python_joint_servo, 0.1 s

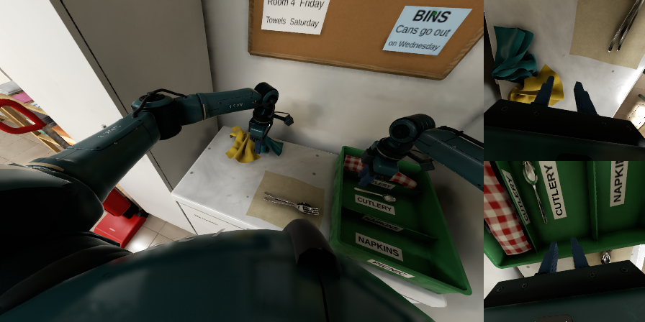R joints 70 42 -77 80 75 -87 -48, 533 -261 122, 1 0 -100, -100 9 -1, 26. L joints 77 16 -86 60 -100 84 -53, 574 102 124, 0 -1 -100, -99 12 0, 40. Torso joints 505. Base. Camera 103 24 580, 62 20 -75, 31 -95 0
right.servo_j([1.217, 0.735, -1.336, 1.397, 1.309, -1.517, -0.845])
right.gripper.move(0.026)
left.servo_j([1.348, 0.282, -1.496, 1.046, -1.753, 1.472, -0.928])
left.gripper.move(0.040)
torso.move(0.505)
base.move(0.000, 0.000, 0.000)

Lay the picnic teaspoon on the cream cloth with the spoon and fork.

right.servo_j([1.218, 0.752, -1.323, 1.294, 1.315, -1.498, -0.964])
left.servo_j([1.348, 0.282, -1.496, 1.045, -1.753, 1.472, -0.928])
